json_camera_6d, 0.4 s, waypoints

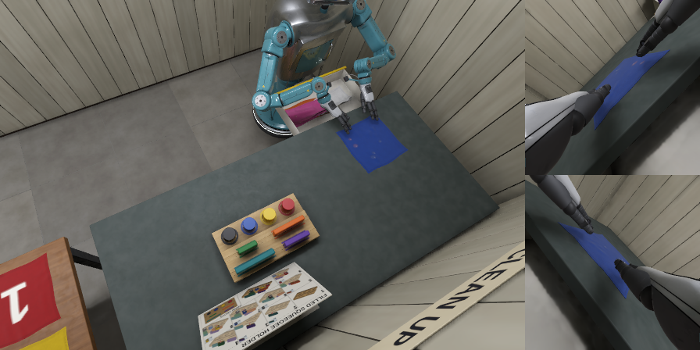R 362 -267 1488, 8 55 83, 67 59 -46, 28, tips 55 104 74, 27 144 97, 5 150 106. L 531 -347 1537, 2 58 81, -40 -74 54, 29, tips 56 -104 74, 27 -144 96, 4 -151 105. Base. Camera 2016, 6 -42 -91
{"right": {"position": [0.362, -0.267, 1.488], "rotation": [0.742, -0.593, 0.314, 0.666, 0.591, -0.456], "gripper": 0.028, "thumb": [0.055, 0.104, 0.074], "index": [0.027, 0.144, 0.097], "middle": [0.005, 0.150, 0.106]}, "left": {"position": [0.531, -0.347, 1.537], "rotation": [-0.917, 0.336, -0.215, -0.398, -0.740, 0.543], "gripper": 0.029, "thumb": [0.056, -0.104, 0.074], "index": [0.027, -0.144, 0.096], "middle": [0.004, -0.151, 0.105]}, "base": [0.000, 0.000, 0.000]}

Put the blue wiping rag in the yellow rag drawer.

{"right": {"position": [0.407, -0.243, 1.417], "rotation": [0.843, -0.470, 0.260, 0.537, 0.754, -0.378], "gripper": 0.029, "thumb": [0.055, 0.104, 0.074], "index": [0.027, 0.143, 0.097], "middle": [0.005, 0.153, 0.102]}, "left": {"position": [0.566, -0.319, 1.462], "rotation": [-0.888, 0.393, -0.236, -0.458, -0.795, 0.398], "gripper": 0.027, "thumb": [0.056, -0.104, 0.074], "index": [0.027, -0.144, 0.096], "middle": [0.004, -0.151, 0.104]}, "base": [0.000, 0.000, 0.000]}
